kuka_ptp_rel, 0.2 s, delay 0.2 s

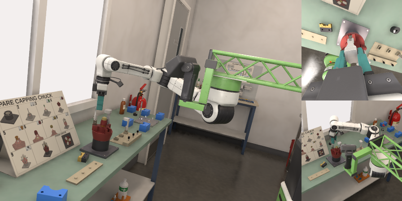R joints 41 100 -83 97 101 -96 27, 893 6 234, 0 -1 -100, 50 -86 0, 30. Torso joints 400. Base. Camera 296 1124 564, 28 -94 -20, -93 -32 17

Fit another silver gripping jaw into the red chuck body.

PTP_REL {A1 -0.12, A2 -0.02, A3 -0.03, A4 0.03, A5 0.09, A6 -0.09, A7 0.20}
GRIP(0.0)
